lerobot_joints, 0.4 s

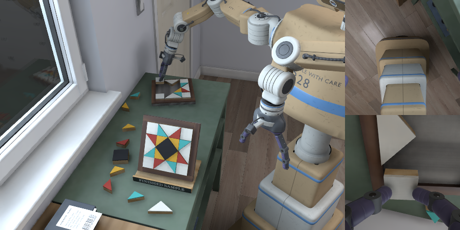R joints 79 114 -116 71 -35 15 5, 92 -789 889, 27 -22 -94, 63 78 0, 24, tips 0 -21 146, 0 19 146. L joints 122 -13 -107 81 -71 34 -85, 347 -11 1073, 0 0 -100, 0 -100 0, 126, tips 0 75 146, 0 -74 147. Torso joints 556. Base. Camera 985 342 1730, -52 -61 -60, -75 66 -3
{"right_j1.pos": 78.9, "right_j2.pos": 113.7, "right_j3.pos": -116.4, "right_j4.pos": 71.1, "right_j5.pos": -34.7, "right_j6.pos": 14.6, "right_j7.pos": 5.5, "right_grip.pos": 19, "right_thumb_x.pos": 0.0, "right_thumb_y.pos": -20.7, "right_thumb_z.pos": 145.8, "right_index_x.pos": 0.0, "right_index_y.pos": 19.4, "right_index_z.pos": 146.2, "left_j1.pos": 121.8, "left_j2.pos": -12.9, "left_j3.pos": -106.6, "left_j4.pos": 81.2, "left_j5.pos": -70.7, "left_j6.pos": 33.6, "left_j7.pos": -84.6, "left_grip.pos": 100, "left_thumb_x.pos": 0.0, "left_thumb_y.pos": 74.6, "left_thumb_z.pos": 146.0, "left_index_x.pos": 0.0, "left_index_y.pos": -74.0, "left_index_z.pos": 146.6, "t1.pos": 556.0, "forward.pos": 0.0, "left.pos": 0.0, "turn_left.pos": 0.0}

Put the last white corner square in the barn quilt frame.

{"right_j1.pos": 82.2, "right_j2.pos": 111.8, "right_j3.pos": -123.5, "right_j4.pos": 68.6, "right_j5.pos": -30.5, "right_j6.pos": 15.5, "right_j7.pos": 6.5, "right_grip.pos": 7, "right_thumb_x.pos": 0.0, "right_thumb_y.pos": -15.4, "right_thumb_z.pos": 144.6, "right_index_x.pos": 0.0, "right_index_y.pos": 11.6, "right_index_z.pos": 143.3, "left_j1.pos": 121.8, "left_j2.pos": -12.8, "left_j3.pos": -106.5, "left_j4.pos": 81.3, "left_j5.pos": -70.7, "left_j6.pos": 33.5, "left_j7.pos": -84.6, "left_grip.pos": 100, "left_thumb_x.pos": 0.0, "left_thumb_y.pos": 74.6, "left_thumb_z.pos": 146.0, "left_index_x.pos": 0.0, "left_index_y.pos": -74.0, "left_index_z.pos": 146.6, "t1.pos": 556.1, "forward.pos": 0.0, "left.pos": 0.0, "turn_left.pos": 0.0}
